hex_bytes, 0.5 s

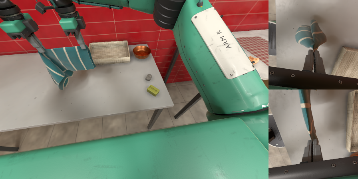R -249 248 437, 0 100 1, -16 -1 99, 2. L -434 247 406, 0 100 1, -17 -1 99, 4. Base. Head -9 54. Camera 550, 0 82 58, 100 0 0

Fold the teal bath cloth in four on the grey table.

8327DC57D68C8137F2FFFA027D37DC800800800A29800800800800800
